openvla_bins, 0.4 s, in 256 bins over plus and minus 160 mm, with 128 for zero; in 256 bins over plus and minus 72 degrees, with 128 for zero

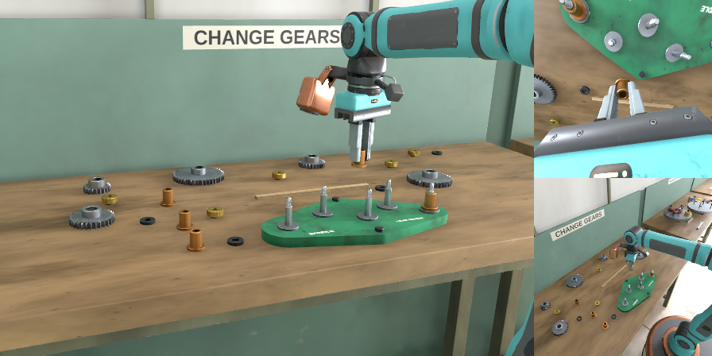R 180 -47 1152, -2 95 30, -74 19 -64, 19. Base. Camera 408, 2 -95 -30

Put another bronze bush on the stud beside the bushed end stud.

153 140 106 128 138 132 0 128 128 128
